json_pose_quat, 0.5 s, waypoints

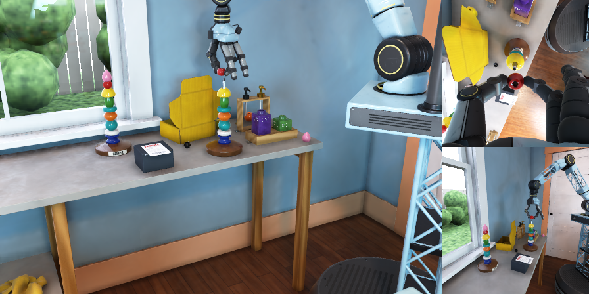R 703 15 340, 3 -3 -100, -94 34 -4, 29, tips 0 -27 176, 30 99 175, 0 26 177, -30 99 175. Camera -100 1554 666, 44 -83 -35, -89 -46 -1
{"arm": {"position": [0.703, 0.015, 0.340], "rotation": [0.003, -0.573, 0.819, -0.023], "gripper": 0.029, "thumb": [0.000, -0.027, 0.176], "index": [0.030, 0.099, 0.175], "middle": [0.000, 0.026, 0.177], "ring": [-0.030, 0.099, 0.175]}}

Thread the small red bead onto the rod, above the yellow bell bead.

{"arm": {"position": [0.701, 0.000, 0.324], "rotation": [-0.001, -0.573, 0.819, -0.019], "gripper": 0.015, "thumb": [0.000, -0.014, 0.172], "middle": [0.000, 0.009, 0.172]}}
